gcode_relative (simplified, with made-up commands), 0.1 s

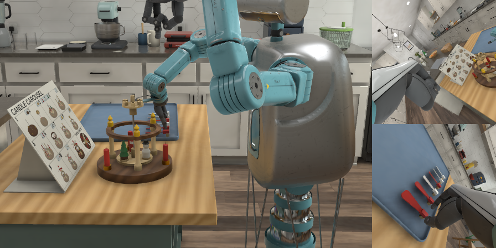R 457 -389 58, -26 -2 -97, 6 -100 0, 13, tips 15 27 124, 15 67 125, 6 44 74. L 421 316 502, 23 -11 -97, -87 42 -25, 0, tips 21 -44 80, 17 -47 124, 6 -43 74. Base. Camera 327 1444 626, 2 -96 -30, -100 -2 0

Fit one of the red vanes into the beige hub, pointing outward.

T1 G91 G1 X0.0 Y0.0 Z-7.0 A0.0 B0.0 C0.0 S13.3
